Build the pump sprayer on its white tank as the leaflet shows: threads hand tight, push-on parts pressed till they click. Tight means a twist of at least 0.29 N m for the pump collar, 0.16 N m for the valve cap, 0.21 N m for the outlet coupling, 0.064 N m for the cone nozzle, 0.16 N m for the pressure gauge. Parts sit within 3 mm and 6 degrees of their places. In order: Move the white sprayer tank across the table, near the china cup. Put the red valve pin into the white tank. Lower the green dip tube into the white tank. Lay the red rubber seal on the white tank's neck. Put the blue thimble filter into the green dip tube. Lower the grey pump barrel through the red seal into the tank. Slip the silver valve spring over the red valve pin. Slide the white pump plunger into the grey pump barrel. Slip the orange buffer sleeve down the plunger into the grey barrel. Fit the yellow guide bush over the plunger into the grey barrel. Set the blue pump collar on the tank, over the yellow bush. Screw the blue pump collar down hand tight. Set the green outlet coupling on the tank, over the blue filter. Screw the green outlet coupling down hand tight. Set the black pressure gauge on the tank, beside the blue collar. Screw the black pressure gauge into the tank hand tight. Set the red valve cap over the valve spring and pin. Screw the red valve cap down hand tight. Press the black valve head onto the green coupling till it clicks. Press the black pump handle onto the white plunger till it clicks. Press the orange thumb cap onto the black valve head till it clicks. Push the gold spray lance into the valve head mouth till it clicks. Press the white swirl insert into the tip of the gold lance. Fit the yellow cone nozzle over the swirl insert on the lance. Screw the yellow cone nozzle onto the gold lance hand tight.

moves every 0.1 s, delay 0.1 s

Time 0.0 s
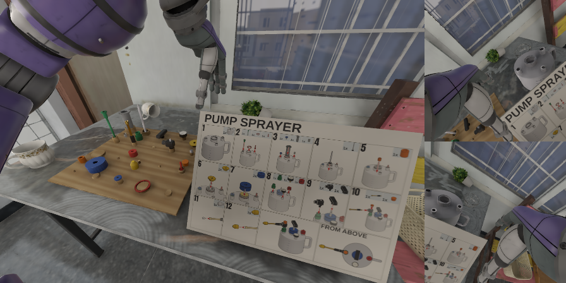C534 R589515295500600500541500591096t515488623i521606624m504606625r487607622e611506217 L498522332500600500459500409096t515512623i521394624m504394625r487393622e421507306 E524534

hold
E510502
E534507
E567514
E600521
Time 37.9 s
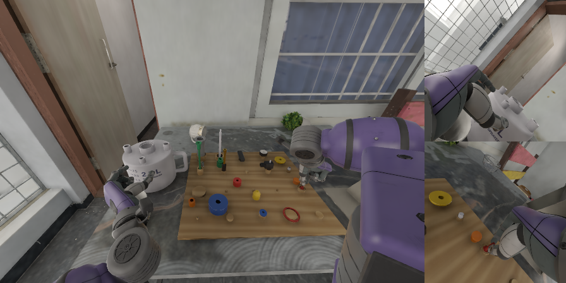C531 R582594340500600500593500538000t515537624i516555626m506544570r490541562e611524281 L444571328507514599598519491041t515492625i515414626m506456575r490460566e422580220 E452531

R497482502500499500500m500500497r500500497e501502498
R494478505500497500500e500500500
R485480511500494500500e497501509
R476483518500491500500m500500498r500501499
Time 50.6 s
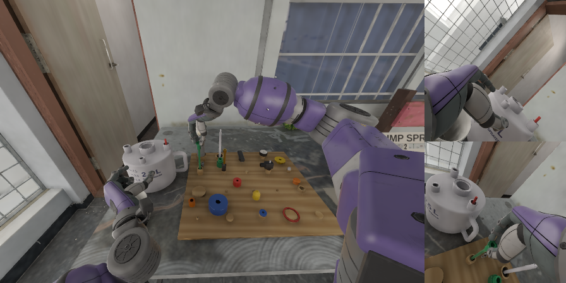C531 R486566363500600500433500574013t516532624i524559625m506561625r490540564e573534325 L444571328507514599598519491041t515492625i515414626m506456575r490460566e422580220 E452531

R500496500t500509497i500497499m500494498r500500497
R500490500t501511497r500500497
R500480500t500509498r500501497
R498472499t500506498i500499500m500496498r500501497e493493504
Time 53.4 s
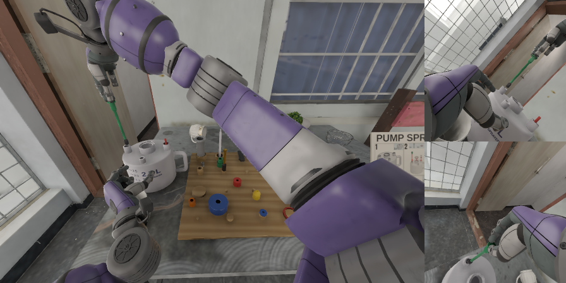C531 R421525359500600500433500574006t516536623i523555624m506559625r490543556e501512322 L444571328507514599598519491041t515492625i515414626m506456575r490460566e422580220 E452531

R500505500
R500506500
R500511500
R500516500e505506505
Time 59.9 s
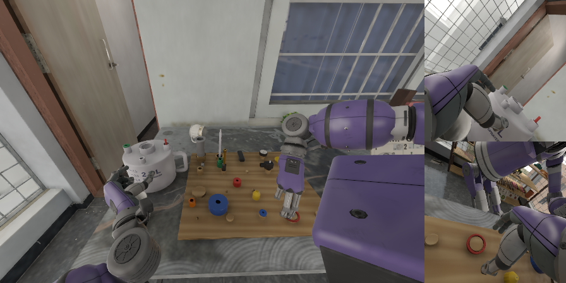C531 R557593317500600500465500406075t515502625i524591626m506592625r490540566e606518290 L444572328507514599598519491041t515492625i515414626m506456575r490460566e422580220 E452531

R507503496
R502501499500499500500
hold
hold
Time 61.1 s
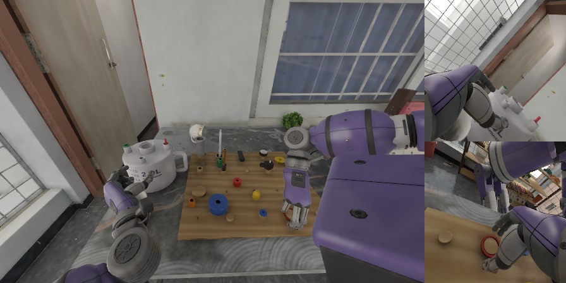C531 R559601315500600500469500405061t515508625i524586626m506583625r490540566e605519292 L444571328507514599598519491041t515492625i515414626m506456575r490460566e422580220 E452531

Rt500504500m500495500
Rt500504500i500496500m500495500
Rt500504500i500495500m500495500
Rt500504500m500495500
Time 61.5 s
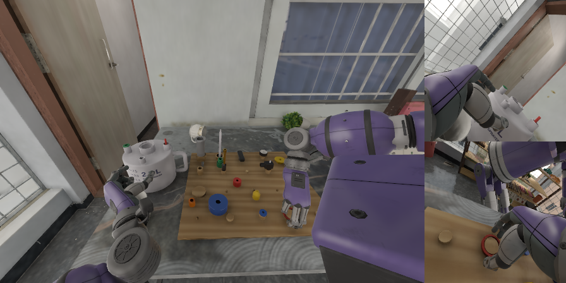C531 R559601315500600500469500405050t515514625i524581626m506576625r490540566e605519292 L444571328507514599598519491041t515492625i515414626m506456575r490460566e422580220 E452531

Rt500504500i500495500m500495500
Rt500504500i500494500m500495500
R500501500t500499500i500494500m500500499
Ri500493500
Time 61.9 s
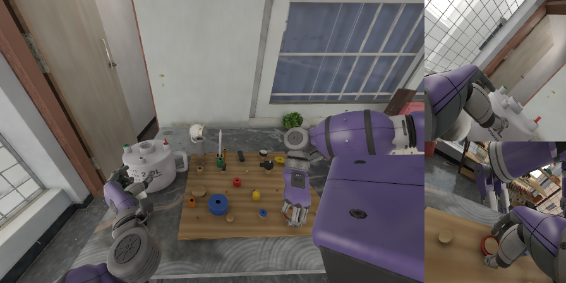C531 R559601315500600500469500405043t515516625i524576626m506572626r490540566e605519292 L444571328507514599598519491041t515492625i515414626m506456575r490460566e422580220 E452531

Rt500502499i500498499m500498499
Rt500508499i499498499m500495499r500500499
R500499501t501513499i499496499m500494499r500500497
R500494500t501514499i499494499m500493499
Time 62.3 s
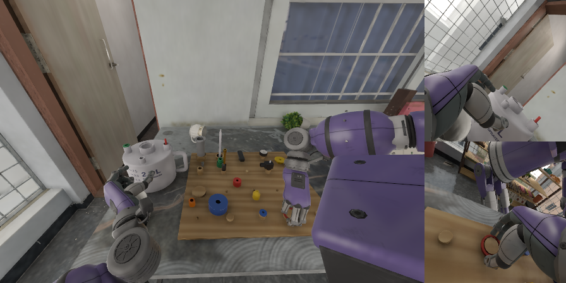C531 R559601315500600500469500405041t515516624i524573625m506572625r490540566e605519292 L444571328507514599598519491041t515492625i515414626m506456575r490460566e422580220 E452531

R498488500t501512498i499493499r500500497
R493483501500501500500m500493498r500500497
R487482501499503500500t500507499i500494500m500495499r500500497
R475484503499506500500t499496502i501501501m500500502r500500504
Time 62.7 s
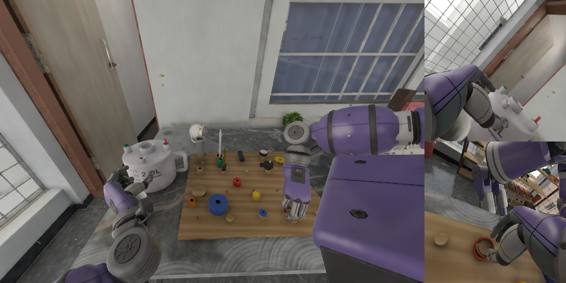C531 R557595315500600500468500405022t516528623i523567624m506565624r490540562e605518291 L444571328507514599598519491041t515492625i515414626m506456575r490460566e422580220 E452531

R472489504500506500500t499498502i501498501m500498502
R484494502t499500501i500497500m500497501
R496498500500501500500t500505500i500495500m500495500
Rt500505500i500495500m500495500
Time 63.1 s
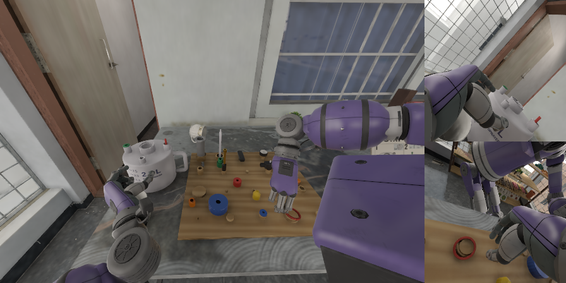C531 R549591316500600500462500407019t515528624i524563625m506561625r490540566e604519294 L444571328507514599598519491041t515492625i515414626m506456575r490460566e422580220 E452531

Rt500505500i500496500m500495500
Rt500504500i500495500m500495500
R500500500t500504500i500495500m500495500
Rt500504500i500495500m500495500
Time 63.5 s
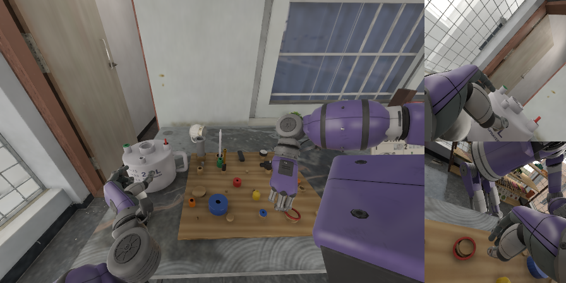C531 R549591316500600500462500408008t515534624i524558625m506555626r490540566e604519294 L444571328507514599598519491041t515492625i515414626m506456575r490460566e422580220 E452531

Rt500504500i500494500m500496500
Rt500499500i500501500m500506500
R501500495500498500500t500492500i500510500m500513500
R503500489500496501500t500487500i500518500m500517500
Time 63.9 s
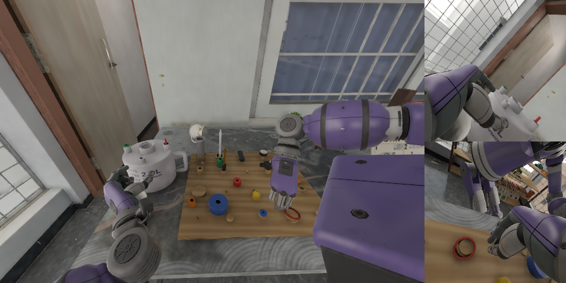C531 R549591316500600500462500407003t515536624i524554626m506555625r490540566e604519294 L444571328507514599598519491041t515492625i515414626m506456575r490460566e422580220 E452531

R506500483499493502500t500483500i500519500m500518500
R508500478499491503500t500482500i500518500m500518500
R510499475498487504500t500482500i500517500m500518500
R511499475498485505500t500486500i500513500m500513500
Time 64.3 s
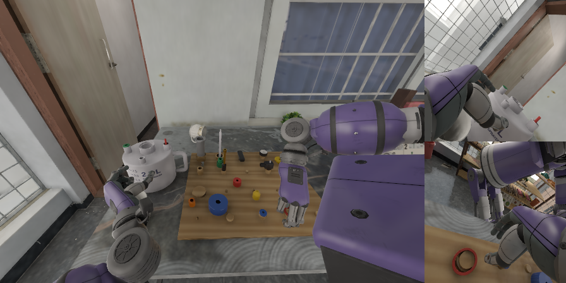C531 R552591308497600499473498404046t515516625i524578626m506578626r490540566e606517289 L444571328507514599598519491041t515492625i515414626m506456575r490460566e422580220 E452531

R512500480498484505500
R512500487498483505500
R511500497498483505500
R510500505498482506500
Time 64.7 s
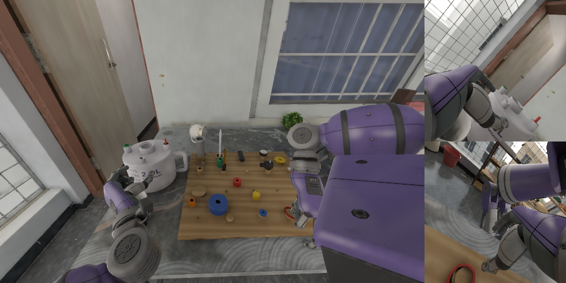C531 R557591300488599494502494400067t515505624i524588626m506588626r490540566e608515285 L444571328507514599598519491041t515492625i515414626m506456575r490460566e422580220 E452531

R510500514498483505500
R509501522498483505500e495511516
R508505528498484505500
R506508530499487504500
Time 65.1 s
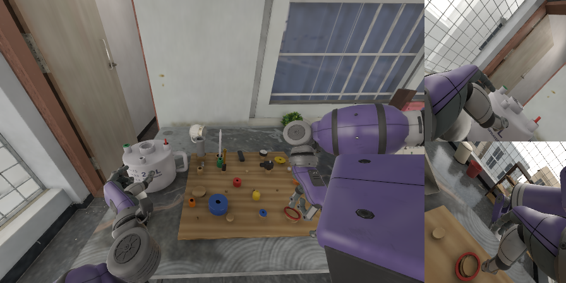C531 R561592309482597487529492404068t515505624i524588626m506588626r490540566e605519291 L444571328507514599598519491041t515492625i515414626m506456575r490460566e422580220 E452531

R504508525499490502500
R503506519500493501500
R502504511500496501500
hold
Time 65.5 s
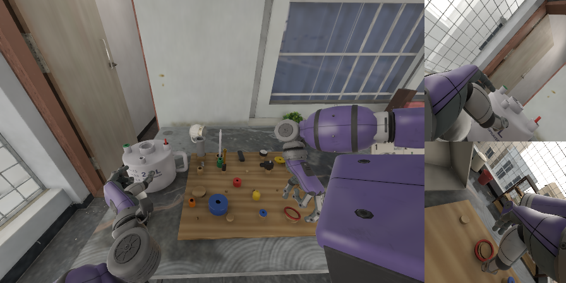C531 R562594317481597484539492408068t515505624i524588626m506588626r490540566e603521296 L444571328507514599598519491041t515492625i515414626m506456575r490460566e422580220 E452531

hold
hold
R499505499501500499500t500505500i500496500m500495500
R498510498502500498500
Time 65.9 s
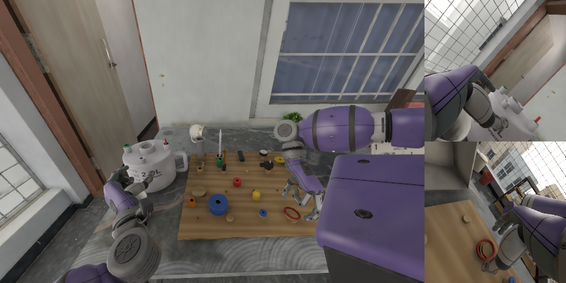C531 R562595317481597484540492409066t515506624i524587626m506587626r490540566e602522298 L444571328507514599598519491041t515492625i515414626m506456575r490460566e422580220 E452531

R497511497t500505500i500496500
R498510498t500503500i500499500
R498508499t500508500i500497500m500496499r500500498
R498507499t500501500i500499500m500499500r500499500
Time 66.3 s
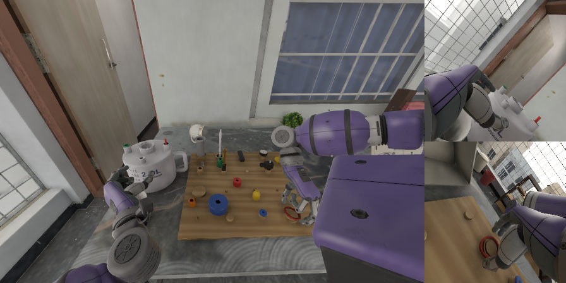C531 R561600316482597485540493408055t515512625i524583626m506582625r490540566e601522299 L444571328507514599598519491041t515492625i515414626m506456575r490460566e422580220 E452531

R499504499t500498500m500501500
Rm500502500r500500501
hold
hold
R500500500500501500500t500503500i500498500m500497500
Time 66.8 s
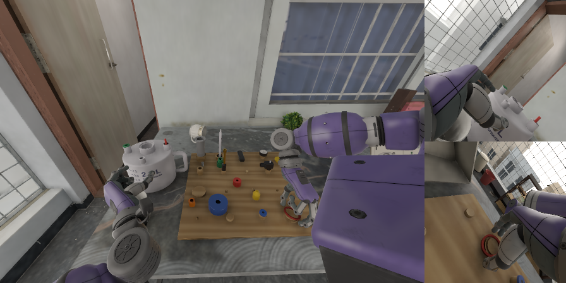C531 R561601316482597485540493408057t515511625i524582626m506583625r490540566e601523299 L444571328507514599598519491041t515492625i515414626m506456575r490460566e422580220 E452531

Rt500505500i500495500m500495500
R501500500500500500500m500495500
Rt500504500i500495500m500495500
Rt500504500i500494500m500495500
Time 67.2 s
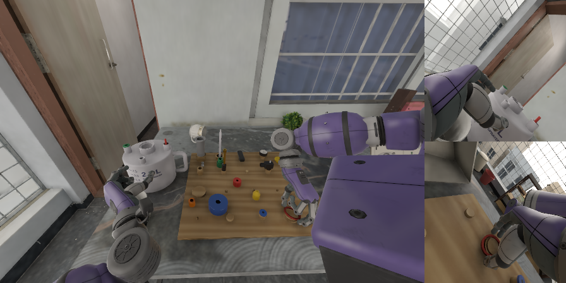C531 R561601316482597485539493408048t515515625i524578626m506578625r490540566e601522299 L444571328507514599598519491041t515492625i515414626m506456575r490460566e422580220 E452531

Rt500504500i500494500m500495500
Rt500499500i500494500m500495500
Rt500502500i500498500m500499500
Rt500507499i499497499m500499499r500500499
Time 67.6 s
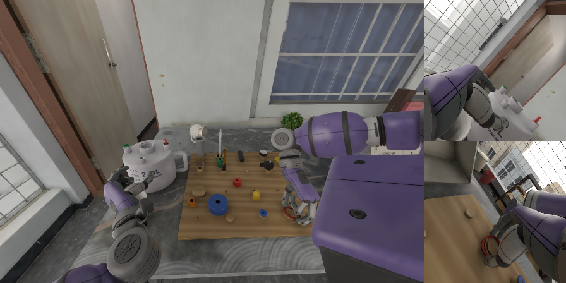C531 R561601316482597485539493408043t515515625i524573626m506573625r490540566e601522299 L444571328507514599598519491041t515492625i515414626m506456575r490460566e422580220 E452531

R499501501t500513498i499495499m500497499r500500497
Rt500513498i499494499m500496499
Rt501513498i499492499m500494499r500500497
R500500500t501512498r500500497
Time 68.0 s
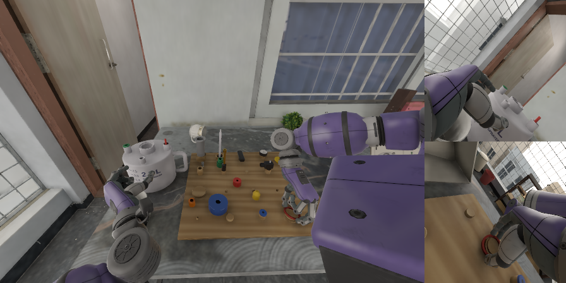C531 R561601316482597485539493408041t515518624i524574626m506574625r490540563e601523299 L444571328507514599598519491041t515492625i515414626m506456575r490460566e422580220 E452531

R500498500
R501495501r500500497
R501494501t500510499i499493499m500495499
R501493501t500509499r500501497
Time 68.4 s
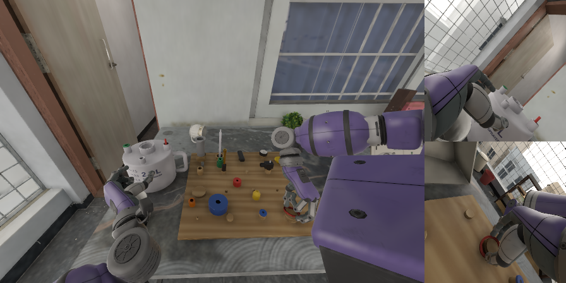C531 R561599316482597485539493408034t515521624i523570626m506570625r490540559e601522299 L444571328507514599598519491041t515492625i515414626m506456575r490460566e422580220 E452531

R501490500t500507499i500495499m500498500
R501487500r500501498
R500487500t501508499r500501499
R500488500
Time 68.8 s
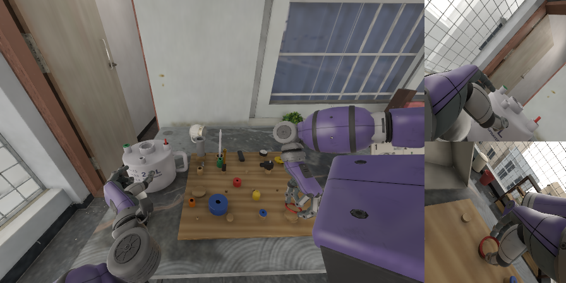C531 R562594317482597485539493408033t515521624i524569626m506569625r490542557e602521297 L444571328507514599598519491041t515492625i515414626m506456575r490460566e422580220 E452531

R500492500
hold
hold
hold
R499502500502500499500e501503499
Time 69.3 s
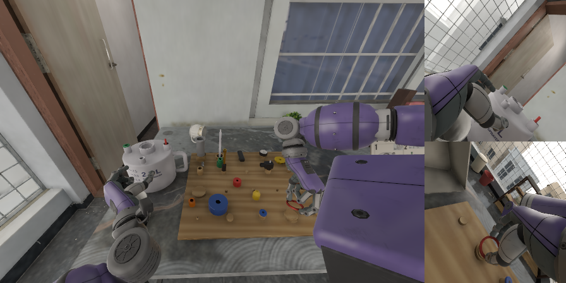C531 R562592316482597485539493408033t515521625i524570626m506570625r490542557e603520296 L444571328507514599598519491041t515492625i515414626m506456575r490460566e422580220 E452531

R499503499503500498500
R499503498504500498500
R499503498504500498500
R499503498504500498500
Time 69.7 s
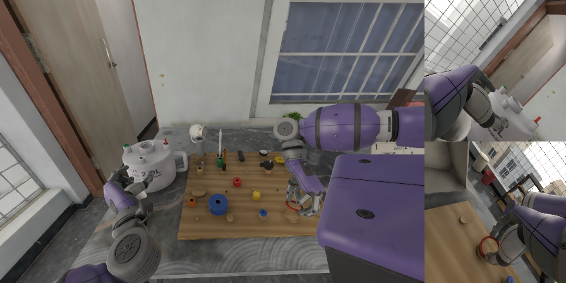C531 R561593316485598490539497408033t515521625i524570626m506570625r490542557e603521295 L444571328507514599598519491041t515492625i515414626m506456575r490460566e422580220 E452531

R499503498505500498500
R499503498505500498500t502508498r500501500
R498503498504500498500
R499504498504500498500
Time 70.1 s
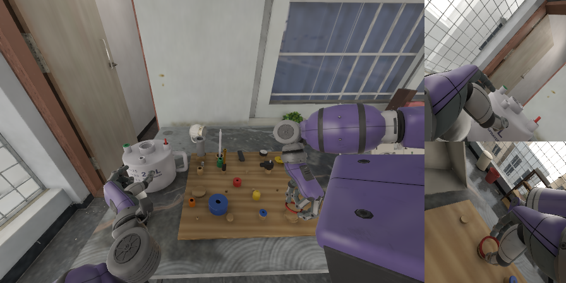C531 R561595316488599497539502408033t515521624i524570626m506570625r490543557e604520295 L444571328507514599598519491041t515492625i515414626m506456575r490460566e422580220 E452531

R499504498504500498500
R499503498504500498500
R498503497505500498500
R499503498505500498500
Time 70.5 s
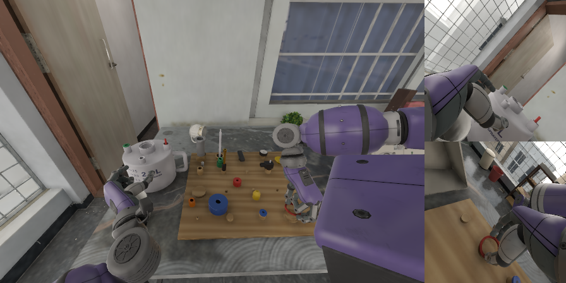C531 R561596315491600502539505408033t516521624i524570626m506570625r490543557e604520294 L444571328507514599598519491041t515492625i515414626m506456575r490460566e422580220 E452531

R499503498504500498500
R499504498504500498500
R499504498504500498500
R499503498504500498500
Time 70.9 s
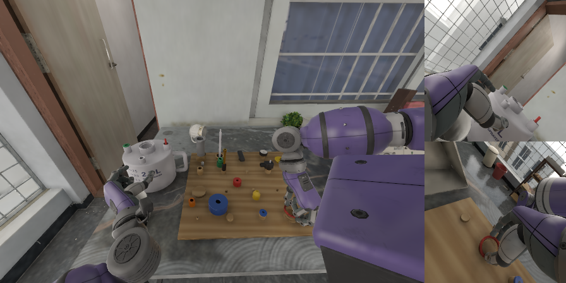C531 R560598314494599509540511409033t516521624i524570626m506570625r490543557e604519293 L444571328507514599598519491041t515492625i515414626m506456575r490460566e422580220 E452531

R499504498504500498500
R499505499
R500505500
R500504500
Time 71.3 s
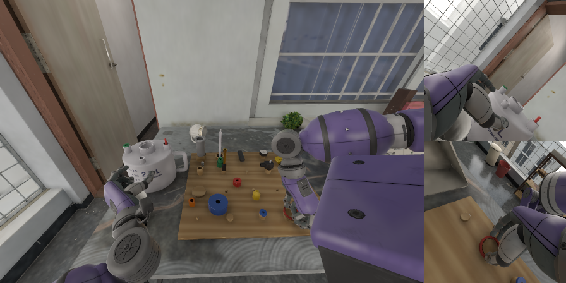C531 R560599314497599514540514409033t516521624i524570626m506570625r490543557e604519294 L444571328507514599598519491041t515492625i515414626m506456575r490460566e422580220 E452531

hold
hold
R500500500
Rt501506499i499497499
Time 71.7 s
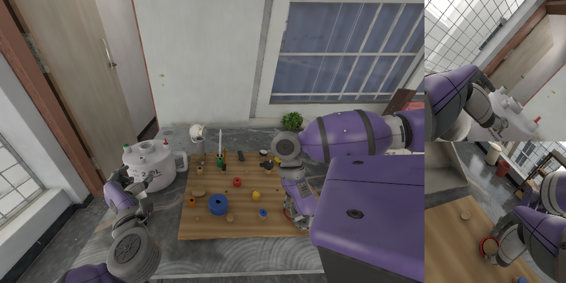C531 R560600314497599514540514409033t516521624i524570626m506569625r490543557e604519294 L444571328507514599598519491041t515492625i515414626m506456575r490460566e422580220 E452531

Rt500502500i500499500m500499500
Rt500499500i500501500m500501500
Rt500498500i500501500m500502500
Rt500498500i500502500m500503500
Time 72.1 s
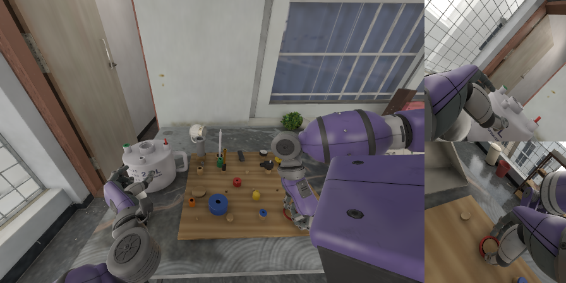C531 R560600314497599514540514409034t516521624i524571626m506570625r490543557e604519294 L444571328507514599598519491041t515492625i515414626m506456575r490460566e422580220 E452531

Rt500497500i500503500m500503500
Rt500494500i500507500m500506500r500499501
R500500501499500499500t500491500i500511500m500510500r500498505
R500501502497500499500t499493500i500508500r500498506
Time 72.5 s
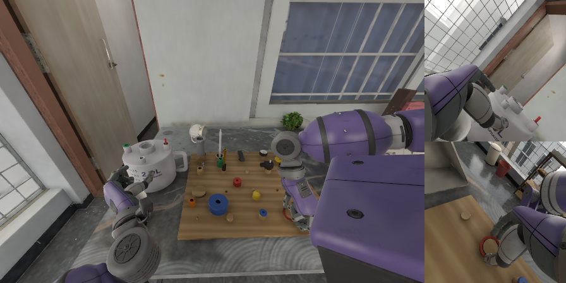C531 R560600314497599514540514409042t516517624i524575626m506574625r490543557e604519294 L444571328507514599598519491041t515492625i515414626m506456575r490460566e422580220 E452531

R499501502496500499500r500499506
R499501501496500499500m500502500r500499504
R500501501496500499500r500500503
R500501502496500499500r500500502
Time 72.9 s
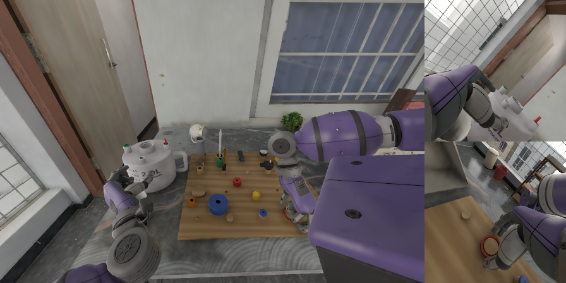C531 R560601314498600508540508409057t515511624i524582626m506582625r490540564e602520297 L444571328507514599598519491041t515492625i515414626m506456575r490460566e422580220 E452531

R500501503496500499500
R500501502496500499500
R499502501497500499500
R499501501497500499500
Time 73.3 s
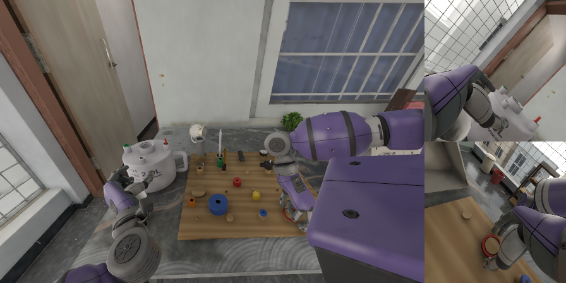C531 R560601315500600502540502408057t515510624i524582626m506583625r490540566e600522300 L444571328507514599598519491041t515492625i515414626m506456575r490460566e422580220 E452531

R500500501
hold
hold
R500501500t500506500i500495500m500495500
R500502500
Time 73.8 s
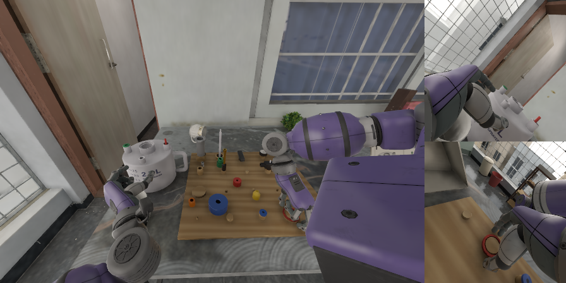C531 R560601315500600500540500408057t515510624i524582626m506583625r490540566e600522301 L444571328507514599598519491041t515492625i515414626m506456575r490460566e422580220 E452531

R500502499i500495500m500495500
Rt500504500i500494500m500495500
R500500500t500504500i500494500m500495500
R500500500500499500500t500504500i500494500m500495500
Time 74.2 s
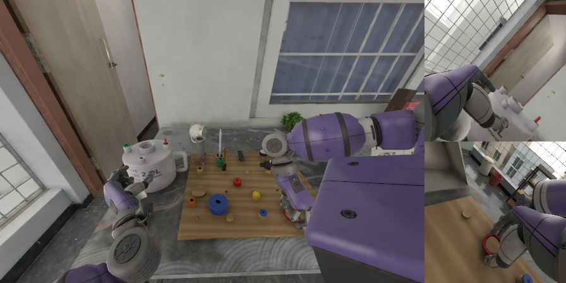C531 R560602315500600500540500408045t515516624i524576626m506577625r490540566e600522301 L444571328507514599598519491041t515492625i515414626m506456575r490460566e422580220 E452531

Rt500501500i499498500m501500500
R500500500500500500500t501506499i499497499m500499499r500500499
Rt501511499i499496499m500497499r500500497
Rt501512498i499494499m499495499
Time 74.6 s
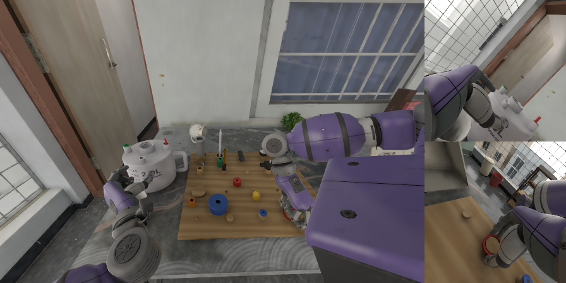C531 R560602315500600500541500409043t515517624i524574626m506575625r490540565e600522301 L444571328507514599598519491041t515492625i515414626m506456575r490460566e422580220 E452531

Rr500500497
Rt501512498i499492499m500494499r500500497
hold
R500497500r500500497
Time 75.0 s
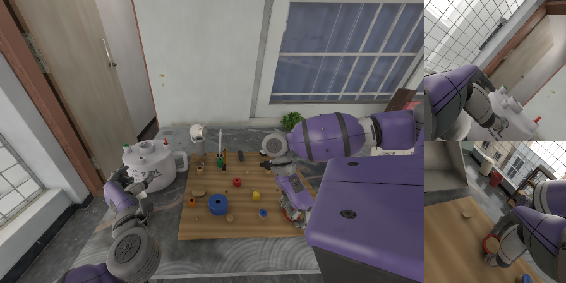C531 R560602315500600500540500409041t515518624i523574626m506574625r490541562e600522301 L444571328507514599598519491041t515492625i515414626m506456575r490460566e422580220 E452531

R500494500
R500492500t500512499r500501497
R500492500
R500489500e503502496
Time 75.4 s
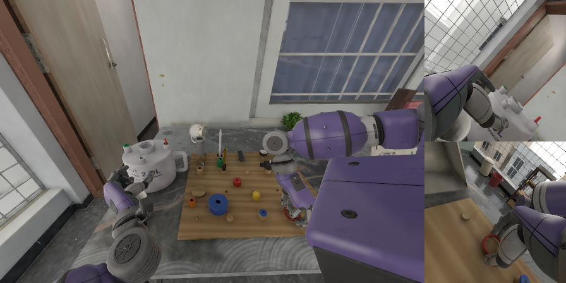C531 R560599315500600500541500409041t515517624i524573626m506574625r490541558e600521300 L444571328507514599598519491041t515492625i515414626m506456575r490460566e422580220 E452531

R500488500t501513498i500493499r500501498
R500492500
hold
hold
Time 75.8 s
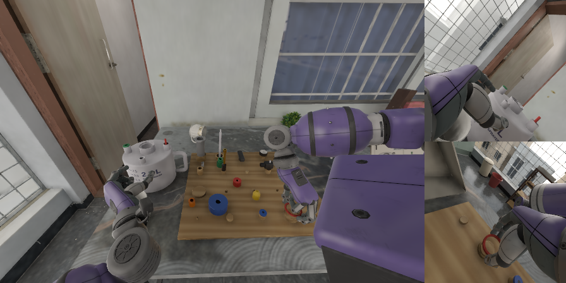C531 R560595315500600500540500409041t515517625i524573626m506574625r490542556e601522299 L444571328507514599598519491041t515492625i515414626m506456575r490460566e422580220 E452531

hold
R495497502500502500500
R489493504500505500500
R482490507500508500500
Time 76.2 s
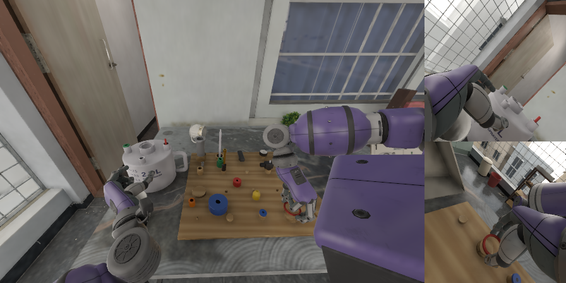C531 R557594316500600500537500407041t515518625i524573626m506574625r490542556e601522300 L444571328507514599598519491041t515492625i515414626m506456575r490460566e422580220 E452531

R475489510500511500500
R466487513500514500500
R460485515500516501500
R457485516500518501500
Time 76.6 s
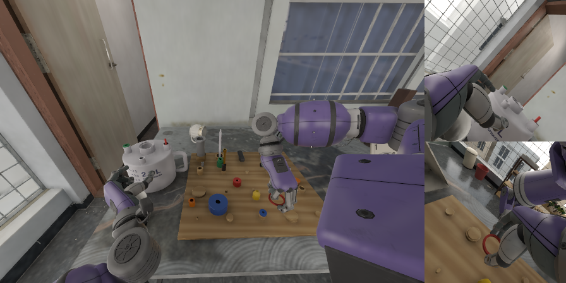C531 R545589320501600500521500402041t515518625i524573626m506574625r490542556e597525306 L444571328507514599598519491041t515492625i515414626m506456575r490460566e422580220 E452531

R456484516500519500500
R456484516500518500500
R456485516500518501500
R457485516500519501500
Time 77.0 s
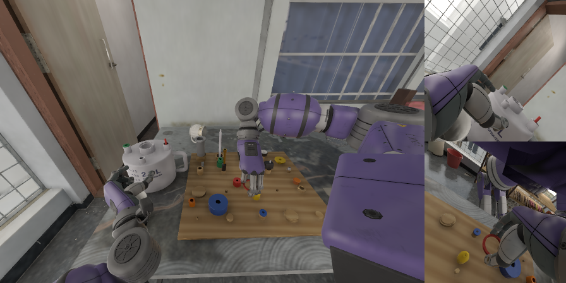C531 R526582327501600500493500400041t515518625i524573626m506574625r490542556e587531315 L444571328506514599598519491041t515492625i515414626m506456575r490460566e422580220 E452531

R457484516501518501500
R457484516501518500500
R456484516500519500500e474504515
R457485516500518501500
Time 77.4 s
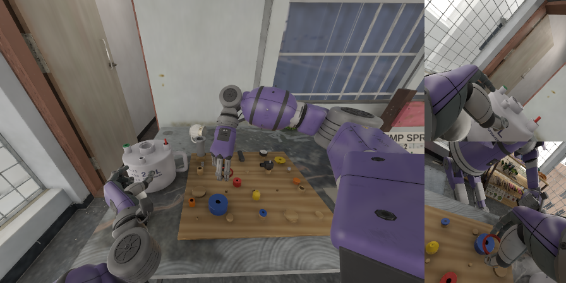C531 R504574335501600499461499408041t515518625i524573626m506574625r490542556e572535325 L444571328506514599598519491041t515492625i515414626m506456575r490460566e422580220 E452531

R458485516501518501500
R456484517501519500500
R456484517501518500500
R457485516501518501500
